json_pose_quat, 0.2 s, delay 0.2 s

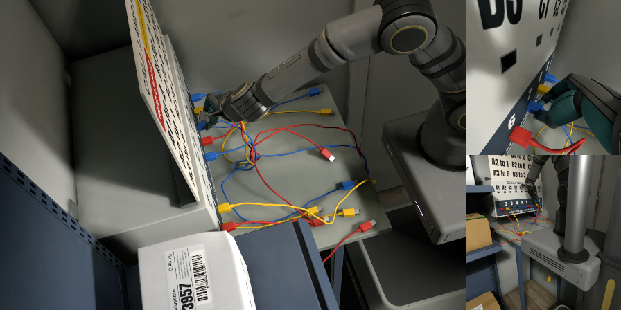R 568 -200 993, 52 2 -85, -3 -100 -4, 1, tips 9 31 103, 13 52 106, 6 38 53. Base. Camera 509 484 1883, 2 -55 -84, -96 23 -17
{"arm": {"position": [0.568, -0.200, 0.993], "rotation": [0.016, -0.963, 0.019, -0.269], "gripper": 0.001, "thumb": [0.009, 0.031, 0.103], "index": [0.013, 0.052, 0.106], "middle": [0.006, 0.038, 0.053]}, "base": [0.000, 0.000, 0.000]}

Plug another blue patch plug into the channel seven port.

{"arm": {"position": [0.578, -0.197, 0.993], "rotation": [0.020, -0.962, 0.013, -0.272], "gripper": 0.000, "thumb": [0.018, 0.067, 0.081], "index": [0.022, 0.012, 0.080]}}
